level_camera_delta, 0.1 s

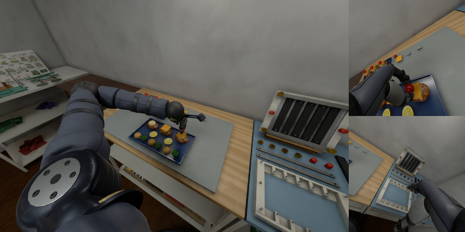R 301 191 30, 0 100 0, 65 0 76, 96, tips 15 -12 123, 21 106 124, 4 106 125, -13 107 122, -28 104 102. L 42 462 452, 0 100 0, -25 0 -97, 22, tips 15 -25 124, 24 -62 126, 6 -63 125, -10 -41 60, -21 -40 55. Base. Camera 560, 0 63 77, 100 0 0

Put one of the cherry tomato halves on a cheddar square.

R500500500 L499519500500500500485t501494499i499504499m500501500r500500500l500500500 B500500500
